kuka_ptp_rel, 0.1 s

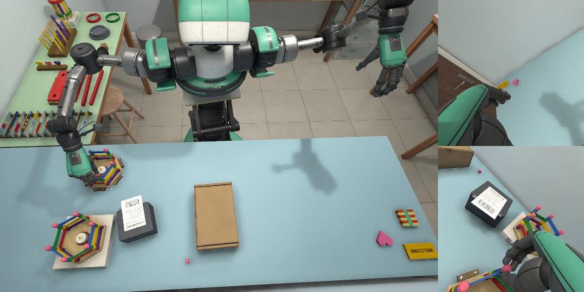R joints 105 117 -93 114 95 -55 -10, 385 -517 115, 0 0 -100, 100 9 1, 7, tips 15 36 125, 24 59 125, 6 57 126, -10 43 56, -22 42 51. L joints 110 94 -45 105 96 -106 13, 359 458 400, 1 0 -100, -100 0 -1, 96, tips 15 12 123, 21 -106 124, 4 -106 125, -13 -107 122, -28 -104 102. Torso joints 196. Base. Camera 780 -130 912, -47 11 -88, 20 98 1

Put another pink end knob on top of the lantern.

R: PTP_REL {A1 -0.10, A2 -0.08, A3 -0.15, A4 -0.05, A5 -0.06, A6 0.25, A7 0.01}
R: GRIP(0.0)
